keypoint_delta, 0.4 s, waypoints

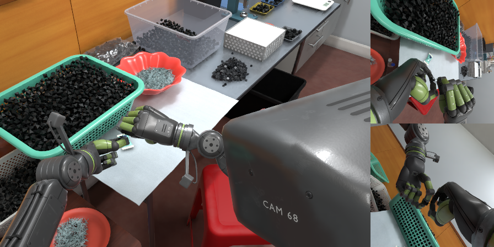R -135 575 607, -79 42 45, -56 -78 -27, 0, tips 17 41 106, 19 51 107, 7 43 70, -10 41 62, -22 40 56. L -124 593 589, 80 16 58, 53 -64 -56, 4, tips 17 -33 106, 18 -59 108, 6 -45 63, -10 -43 56, -22 -42 51. Camera 725, 3 67 74, 100 -4 0

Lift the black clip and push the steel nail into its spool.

R499503495t501503498i500498499m500500500l500500500 L500500500498503502503497497t502481490i505519488m500501501r500500500l501500500
